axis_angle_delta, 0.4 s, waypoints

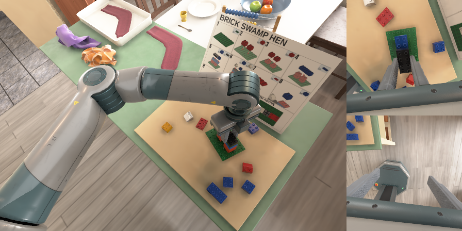R 449 -142 1127, 0 0 -100, 0 -100 0, 128. L 671 269 915, 0 0 -100, 99 -17 0, 31. Camera 444 119 1532, 17 47 -86, 82 -56 -15

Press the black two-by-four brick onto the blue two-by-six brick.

right position: 0.1 0.0 0.0
left position: 0.0 0.0 -0.1; rotation: -0.71 0.70 -0.05 0.2; gripper: 4.8
